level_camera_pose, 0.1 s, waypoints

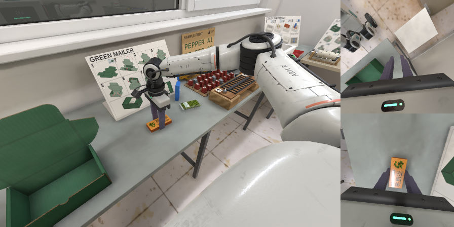R -54 459 446, 0 100 0, -56 0 83, 49. L -491 322 -17, 1 100 0, -98 1 -19, 24. Base. Head -38 42. Camera 474, 0 67 74, 100 0 0
R487615361500600500444500583049 L377581246501600500402501481024 B500500500 E500500

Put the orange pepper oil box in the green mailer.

R487615361500600500443500582038 L377581246501600500402501480024
